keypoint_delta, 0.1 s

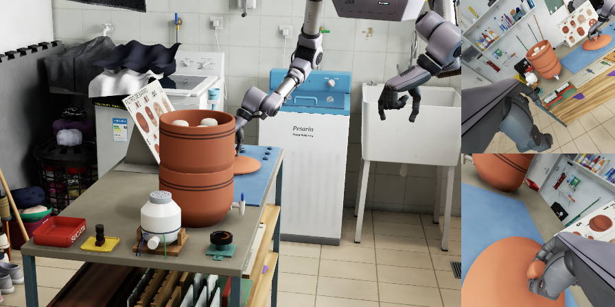R 16 694 2267, 0 100 0, -87 0 -50, 24, tips 15 26 124, 22 66 125, 5 65 125, -11 40 65, -27 38 59. L 431 381 1596, 0 100 0, 99 0 -13, 36, tips 16 -11 124, 24 -81 126, 5 -43 74, -11 -40 66, -27 -38 59. Base. Camera 754, 1 29 96, 100 -2 0

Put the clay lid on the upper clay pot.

R499499500484499491514499509t504536485i498480493m500483492r500500497l500500498 L500500500t500501500i500500500m500500500r500499500l500500499 B500500500
